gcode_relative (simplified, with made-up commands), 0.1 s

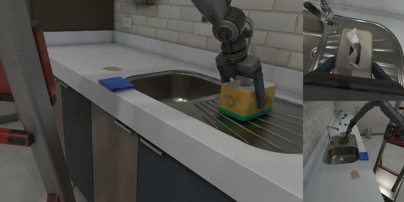R 260 -731 906, 36 -36 -86, -71 -71 0, 110. Camera -623 -524 1193, 93 11 -35, 13 -99 5

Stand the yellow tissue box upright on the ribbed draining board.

G91 G1 X-1.0 Y0.1 Z-1.4 A0.0 B0.0 C0.0 S106.4
